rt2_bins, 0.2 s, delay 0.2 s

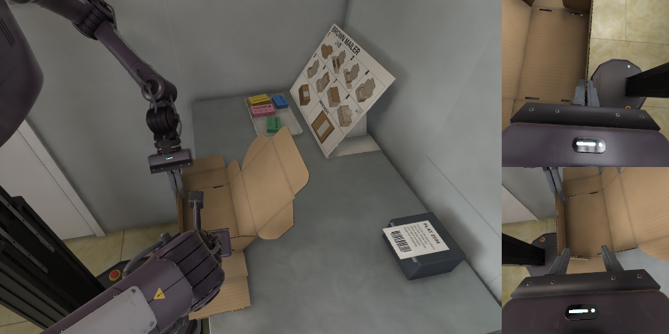R 369 -115 899, 2 63 -77, 100 -3 0, 60. L 304 79 835, 4 -57 -82, -100 -1 -4, 3. Base. Camera 417 -467 1456, 12 70 -71, 98 -19 -2

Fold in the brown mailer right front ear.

0 137 142 115 137 129 130 5 128 128 128 128 128 128 255 128 128 128
